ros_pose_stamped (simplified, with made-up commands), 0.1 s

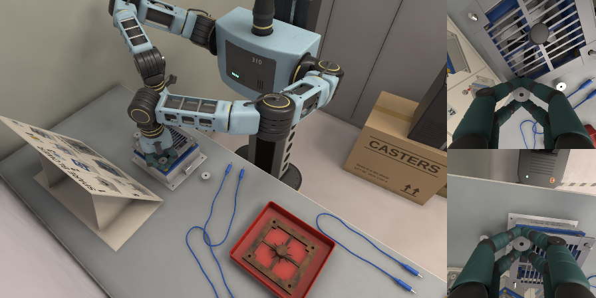R 393 -145 108, 0 0 -100, -14 99 0, 0, tips 19 -6 130, 19 5 130, -19 6 131, -19 -5 130. L 515 -22 108, 0 0 -100, -86 51 0, 0, tips 19 5 130, 19 -7 130, -19 -5 130, -19 6 130. Base. Camera 786 460 806, -47 -41 -78, -63 78 -3
right_pose: {position: {x: 0.3927, y: -0.1449, z: 0.1080}, orientation: {x: -0.068, y: 0.998, z: 0.001, w: 0.002}}
right_gripper: {position: 0.0000}
right_thumb: {thumb_x: 0.0187, thumb_y: -0.0063, thumb_z: 0.1305}
right_index: {index_x: 0.0186, index_y: 0.0053, index_z: 0.1303}
right_middle: {middle_x: -0.0186, middle_y: 0.0060, middle_z: 0.1312}
right_ring: {ring_x: -0.0186, ring_y: -0.0055, ring_z: 0.1303}
left_pose: {position: {x: 0.5145, y: -0.0219, z: 0.1082}, orientation: {x: -0.495, y: 0.869, z: -0.001, w: 0.001}}
left_gripper: {position: 0.0000}
left_thumb: {thumb_x: 0.0190, thumb_y: 0.0051, thumb_z: 0.1296}
left_index: {index_x: 0.0186, index_y: -0.0067, index_z: 0.1304}
left_middle: {middle_x: -0.0186, middle_y: -0.0053, middle_z: 0.1296}
left_ring: {ring_x: -0.0186, ring_y: 0.0064, ring_z: 0.1302}
base: {forward: 0.0000, left: 0.0000, turn_left: 0.000}

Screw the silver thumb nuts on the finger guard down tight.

right_pose: {position: {x: 0.3923, y: -0.1454, z: 0.1086}, orientation: {x: 0.062, y: 0.998, z: 0.001, w: 0.001}}
right_thumb: {thumb_x: 0.0185, thumb_y: 0.0001, thumb_z: 0.1268}
right_index: {index_x: 0.0186, index_y: -0.0055, index_z: 0.1252}
right_middle: {middle_x: -0.0186, middle_y: -0.0062, middle_z: 0.1247}
right_ring: {ring_x: -0.0186, ring_y: 0.0052, ring_z: 0.1253}
left_pose: {position: {x: 0.5144, y: -0.0211, z: 0.1088}, orientation: {x: -0.378, y: 0.926, z: 0.000, w: 0.000}}
left_thumb: {thumb_x: 0.0188, thumb_y: -0.0006, thumb_z: 0.1271}
left_index: {index_x: 0.0186, index_y: 0.0047, index_z: 0.1249}
left_middle: {middle_x: -0.0186, middle_y: 0.0040, middle_z: 0.1250}
left_ring: {ring_x: -0.0186, ring_y: -0.0053, ring_z: 0.1244}
base: {forward: 0.0001, left: 0.0002, turn_left: 0.000}
